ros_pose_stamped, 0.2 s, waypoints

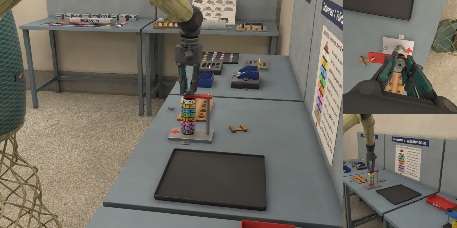R 761 58 182, 0 0 -100, -96 27 0, 22. Base. Camera 799 -1257 591, -7 93 -36, 100 7 -1
pose: {position: {x: 0.7608, y: 0.0577, z: 0.1815}, orientation: {x: 0.606, y: -0.795, z: -0.001, w: 0.001}}
gripper: {position: 0.0216}
base: {forward: 0.0000, left: 0.0000, turn_left: 0.000}

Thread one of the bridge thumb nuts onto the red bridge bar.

pose: {position: {x: 0.7609, y: 0.0576, z: 0.1794}, orientation: {x: 0.384, y: -0.923, z: 0.002, w: 0.003}}
gripper: {position: 0.0131}
